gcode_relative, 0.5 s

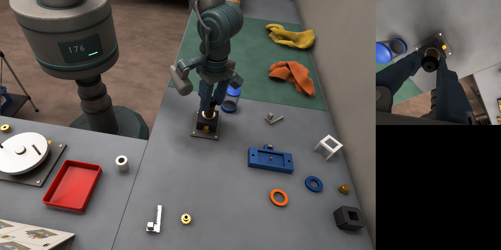R 654 236 903, 0 0 -100, 9 -100 0, 33. Camera 1029 -79 1390, -53 36 -77, 50 86 6

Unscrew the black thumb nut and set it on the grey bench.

G91 G1 X-3.3 Y-3.5 Z6.8 A-1.0 B0.1 C-10.8 S45.9
